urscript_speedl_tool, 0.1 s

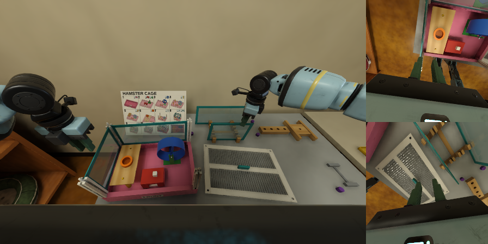R 297 422 424, 0 100 1, 46 -1 89, 28. L -329 353 231, 0 100 0, 100 0 0, 24. Base. Head 0 45. Camera 1436, 0 71 71, 100 0 0

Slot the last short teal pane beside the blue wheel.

speedl(in_tool([0.068, 0.110, 0.052, 0.00, 0.04, -0.69]), a=5) # right
rq_move(191) # right
speedl(in_tool([0.000, 0.000, 0.000, 0.00, 0.00, 0.00]), a=5) # left
rq_move(200) # left
set_base([0.000, 0.000, 0.00])
set_head([0.00, 0.00])
